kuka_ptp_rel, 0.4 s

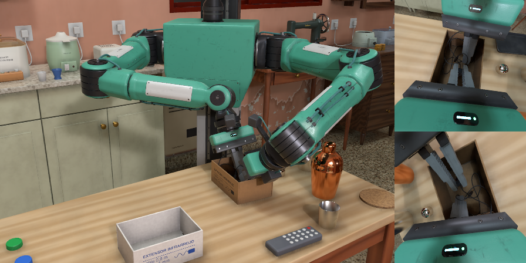R joints 86 3 -93 89 -111 65 64, 578 187 827, 29 35 -89, 47 -86 -19, 0. L joints 94 35 -110 68 143 -91 67, 619 202 843, -53 -48 -70, -67 74 0, 11. Torso joints 504. Camera 1542 287 1308, -91 -21 -35, -22 97 0

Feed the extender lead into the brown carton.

R: PTP_REL {A1 0.03, A2 0.06, A3 -0.06, A4 0.05, A5 -0.11, A6 -0.21, A7 -0.56}
L: GRIP(7.1)
